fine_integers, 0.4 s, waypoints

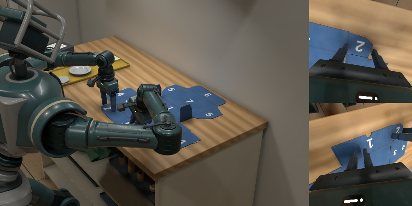R 416 -49 28, 2 48 -88, 2 88 48, 18. L 423 157 14, 0 -4 -100, 3 100 -4, 71. Base. Camera -379 -1294 964, 51 71 -50, 81 -58 0
41610,-4921,2778,335,30329,7730,1753,42317,15697,1387,439,31381,-654,7083,0,0,0

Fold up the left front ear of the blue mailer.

41614,-5185,2065,442,30464,7535,1979,42249,14378,1388,460,31388,-898,7001,-18,32,2
